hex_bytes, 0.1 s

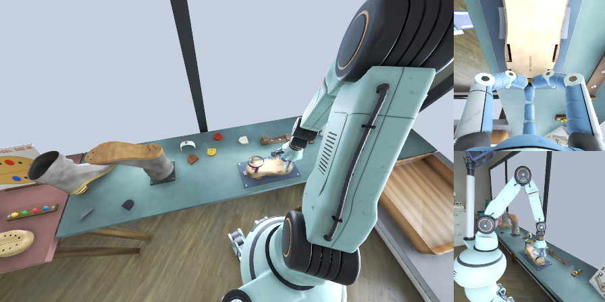R 293 662 367, 4 100 1, 30 -3 95, 8, tips 0 -12 130, 11 6 130, -11 6 132. Base. Camera 717, 0 84 55, 100 0 0

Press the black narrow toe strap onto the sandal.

7FE8017D1800800800FFF800800800800800800800800800800800800
